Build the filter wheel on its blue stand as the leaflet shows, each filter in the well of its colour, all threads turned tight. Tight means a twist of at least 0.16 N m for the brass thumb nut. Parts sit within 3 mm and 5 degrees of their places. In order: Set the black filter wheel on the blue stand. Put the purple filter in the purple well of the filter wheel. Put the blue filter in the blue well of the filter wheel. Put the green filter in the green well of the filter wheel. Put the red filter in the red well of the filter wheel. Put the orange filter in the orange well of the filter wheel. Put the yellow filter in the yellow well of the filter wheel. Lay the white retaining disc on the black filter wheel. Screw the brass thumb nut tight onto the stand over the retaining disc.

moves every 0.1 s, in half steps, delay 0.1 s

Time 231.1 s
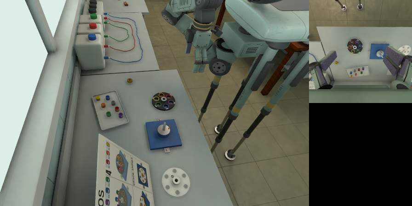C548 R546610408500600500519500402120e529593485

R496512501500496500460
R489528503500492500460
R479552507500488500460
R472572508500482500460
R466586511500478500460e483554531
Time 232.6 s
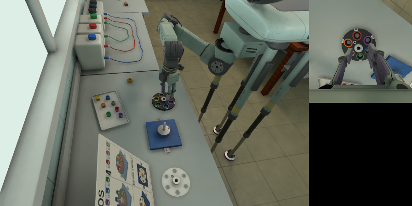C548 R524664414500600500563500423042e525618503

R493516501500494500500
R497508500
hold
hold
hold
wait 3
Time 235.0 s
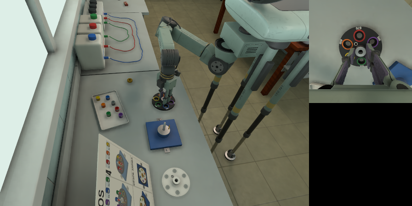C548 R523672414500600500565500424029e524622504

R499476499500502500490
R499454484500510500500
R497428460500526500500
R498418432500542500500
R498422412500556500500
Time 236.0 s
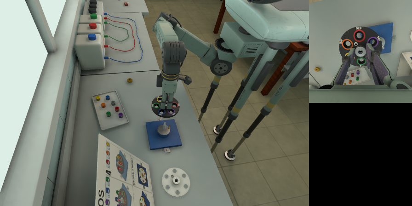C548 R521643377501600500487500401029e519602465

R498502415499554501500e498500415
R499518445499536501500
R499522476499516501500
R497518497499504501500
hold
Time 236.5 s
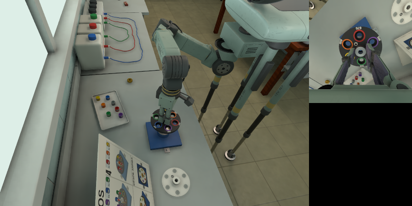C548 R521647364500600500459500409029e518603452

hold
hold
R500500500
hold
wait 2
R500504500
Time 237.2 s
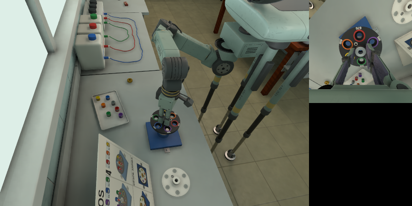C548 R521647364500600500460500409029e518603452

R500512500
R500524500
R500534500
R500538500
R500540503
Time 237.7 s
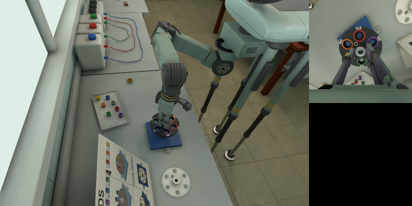C548 R521654364500600500460500409029e516606453

R500538500
R500530500
R500520500
R500512500
hold
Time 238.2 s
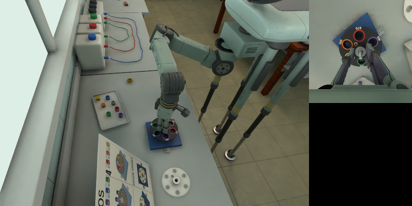C548 R521662364500600500460500409029e515610454

R500500500
hold
hold
R500502500500500500510
R500502500500500500509
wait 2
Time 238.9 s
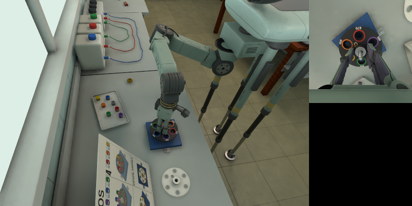C548 R521662364500600500460499409038e515610454

R500492500
R500478500
R489466506500506500500
R466464514500518500500
R446472525501528499500
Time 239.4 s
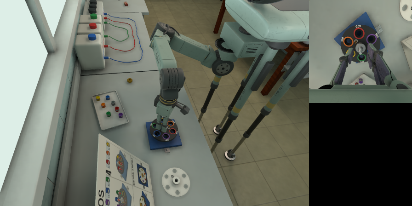C548 R519657365500600500456500410038e516608454

R433482529501532499500
R429494531500534500500
R426500533499538501500
R426504533500536500500
R426508533501536501500
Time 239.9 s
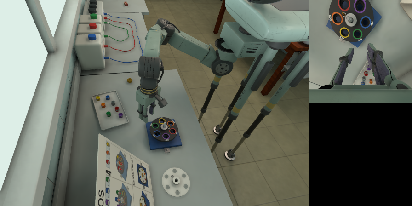C548 R498654374501600500428500431038e516607461

R428512532501536501500
R429514531500536500500
R428518532500536500500
R428524532500536503500
R433530529500532503500
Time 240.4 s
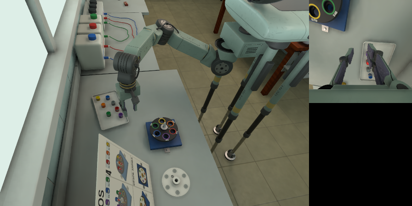C548 R480658382501600500410501457038e515609464

R449536522500526500500
R465538515500518500500
R486530506
R499518501
hold
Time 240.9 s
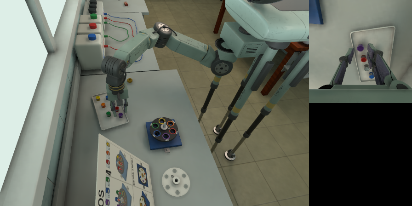C548 R470667386501600500404501473038e514613465

R500502500
hold
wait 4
R500504500500500500490
R501510499
R501518499
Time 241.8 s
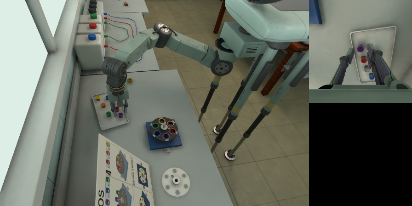C548 R471668386500600500404500473031e514614465

R500522500
R500516500
R500510500
hold
hold
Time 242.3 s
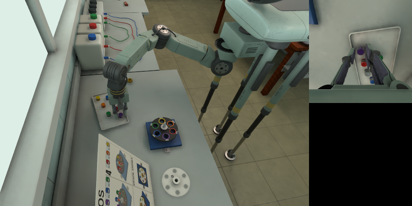C548 R471672386500600500404500472028e513616466

hold
R500502500500500500488
hold
hold
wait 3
R500492500500500500495
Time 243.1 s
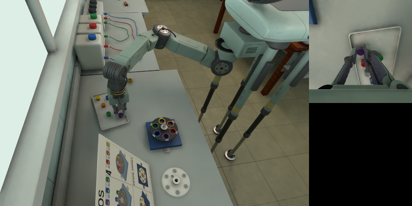C548 R471672386500600500404500472020e513616466

R500480500
R510464496
R524448485
R543442472
R563446461
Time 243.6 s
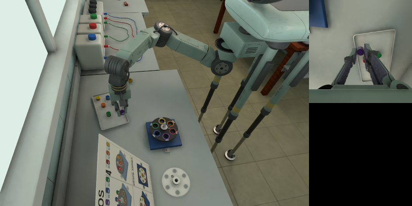C548 R474663384500600500404500473019e514612465

R574454455
R580460453e506482475
R582466450e502496470
R580472450e503494466
R584476448
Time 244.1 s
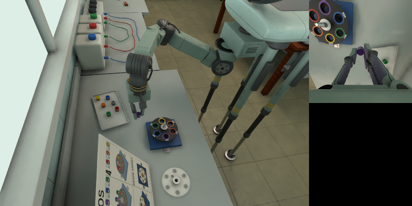C548 R497651370500600500404500472019e517606457

R584480448
R585490447e503500455
R582500450e496518453
R568516458e496518459
R548532469
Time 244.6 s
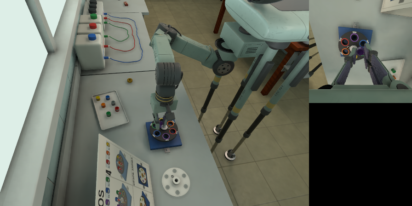C548 R518649357500600500404500472019e517605447

R527536482
R513530493
R501518499
R499508501
hold
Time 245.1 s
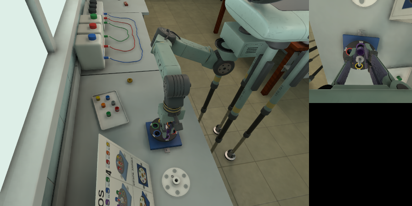C548 R523656354500600500404500473019e517609443

hold
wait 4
R500506500
R500514500
R500524500
R500528500
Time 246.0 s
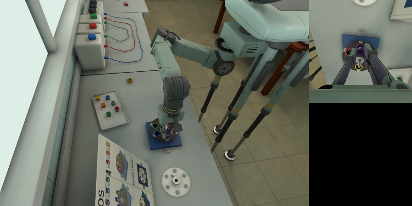C548 R523658354500600500404500472019e516609443

R500524500
R500514500
R500506500
hold
hold
R500500500
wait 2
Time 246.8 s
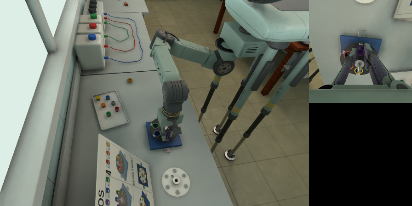C548 R523662354500600500404500472019e515611443

hold
R500500500500500500510
R500500500500500500508
hold
hold
R500496500
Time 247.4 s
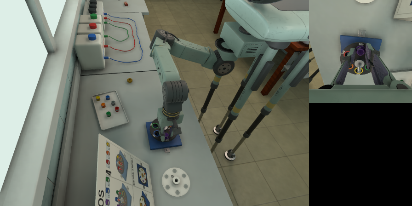C548 R523662354500600500404500472028e515611443

R500482500
R496462504500502500500
R484438513500506500500
R467430527500514500500
R443446548500524500500
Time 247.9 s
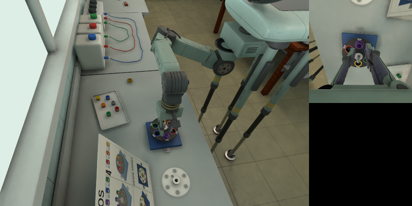C548 R521652356500600500403500476028e517608444

R423468564500532500500
R413486571500536500500
R415496570500534500500
R413504571503536500500
R415512570503536500500
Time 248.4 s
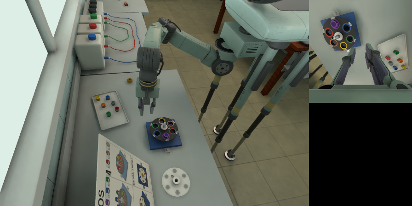C548 R499646374500600499400500507028e517604459

R415516570501536501500
R413518571499536501500
R415522570500534500500
R416526569501534501500
R417530567501534501500
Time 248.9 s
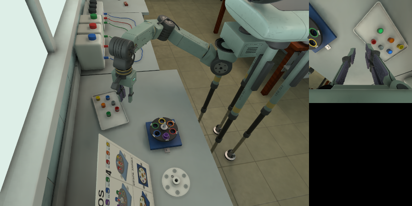C548 R473652395500600500409500542028e517608472

R419532566500534500500
R420536564501534501500
R426540562501530501500
R440542550500524503500
R457542534500518503500
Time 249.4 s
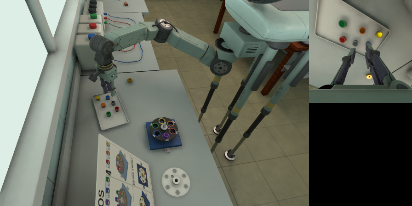C548 R454661411501600500424501565028e515613475

R479534515
R494524503
R501510499500500500500
hold
hold
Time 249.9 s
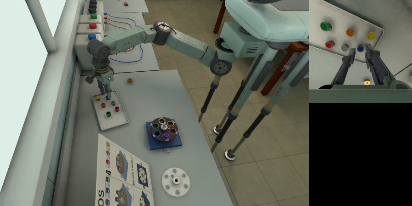C548 R450667414500600500429500570028e514617477

R500500500
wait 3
R501504499
R501510499
R500518500
R500522500
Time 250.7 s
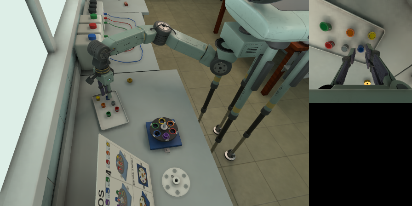C548 R450669414500600500428500570028e514618477

R500518500
R500512500
hold
hold
hold
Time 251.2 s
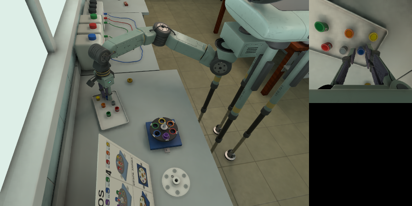C548 R450672414500600500428500570028e514619477

R500500500500500500488
hold
hold
hold
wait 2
R500492500500500500495
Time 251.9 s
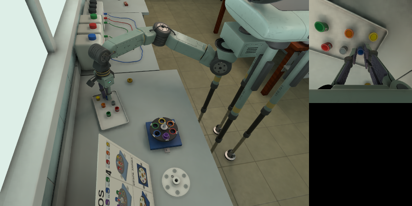C548 R450672414500600500428500570020e514619477

R501478499
R514462489
R536448468
R556444451500502500500
R567452440500504500500
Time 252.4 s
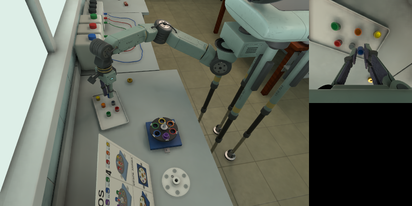C548 R457662408500600500429500570019e516613476

R574462433
R577470430501502499500
R578476431501504499500
R580478430
R580482430499504499500
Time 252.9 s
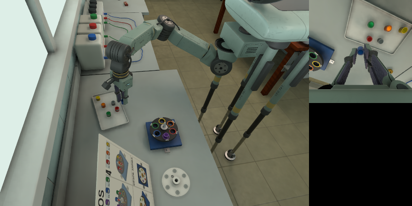C548 R476654391499600501431499572019e517607471

R580486427e496498462
R577488430499502499500e490512456
R577492430500504500500e495506452
R580496430e502494448
R578502431500502500500e506490446
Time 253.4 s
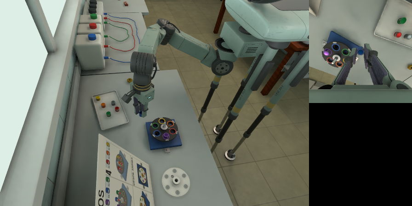C548 R498650371499600500433499575019e516606459

R571510435499502499500
R558518445499502499500
R537524466
R517526486
R503518497
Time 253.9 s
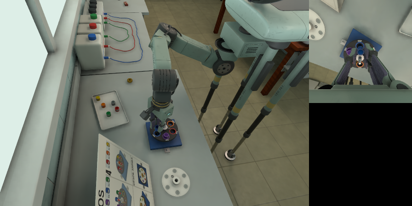C548 R514655357500600500434500575019e517605447

hold
hold
R500500500
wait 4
R500508500
R500516500
R500522500
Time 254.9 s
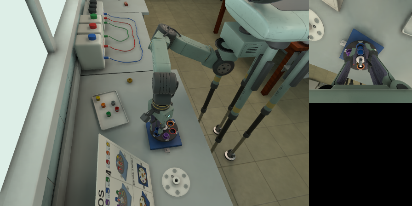C548 R514657357500600500434500575019e517606447

R500526500
R500522500
R500514500
hold
hold
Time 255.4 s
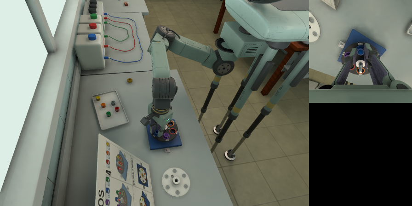C548 R514662357500600500434500575019e516609447

R500500500
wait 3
R500500500500500500510
R500500500500500500508
hold
hold
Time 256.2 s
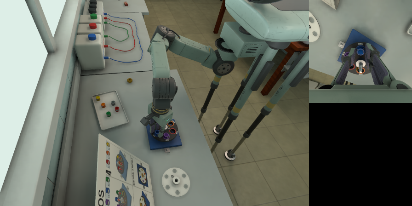C548 R514662357500600500434500575027e516609447

R500496500
R500486500
R491476506
R472468514
R449466525
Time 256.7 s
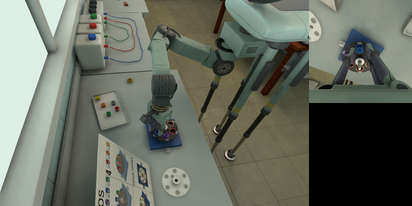C548 R511657358500600500434500575028e516607448

R429476536
R418490545
R411500549
R409504547
R411506546
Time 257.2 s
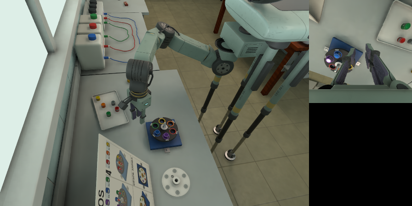C548 R489654370500600500434500575028e515609455

R411510546
R413514546
R413520546
R418524542
R425530538
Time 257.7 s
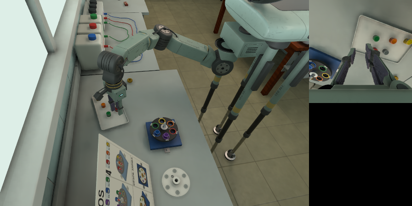C548 R465659383501600500434501575028e513614457

R443534528
R465536518
R483530508
R496518501
R501508499
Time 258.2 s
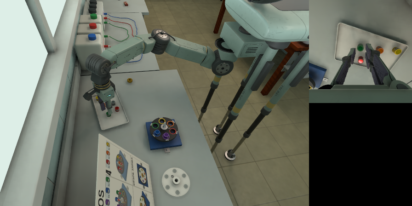C548 R456667387500600500434500575028e512618457

hold
hold
R500500500
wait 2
R500504500
R501512499
R501518499
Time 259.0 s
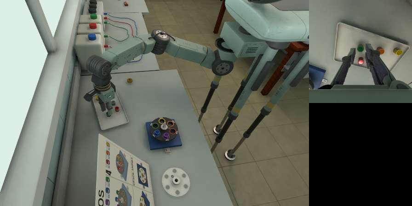C548 R456668387500600500434500575028e512619458

R500520500
R499516501
R500512500
hold
hold
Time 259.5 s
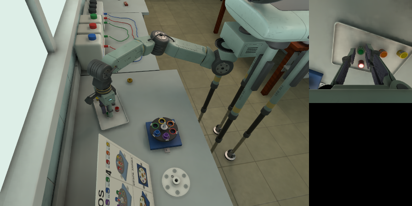C548 R456672387500600500434500575028e511621458

hold
R500500500500502500488
hold
R500500500500500500500
hold
hold
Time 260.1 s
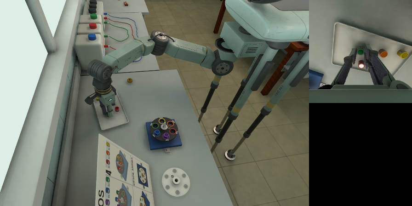C548 R456672387500600500435500576020e511621458

hold
R500492500500500500495
R500478500
R514460494500508500500
R537444486500520500500
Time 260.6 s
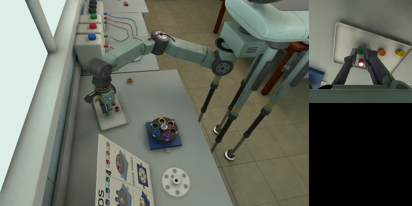C548 R457668387500600500437500577019e512618458

R554440481500528500500
R562452478501534499500
R567466476501536499500
R568472475500536500500
R568476475499536499500
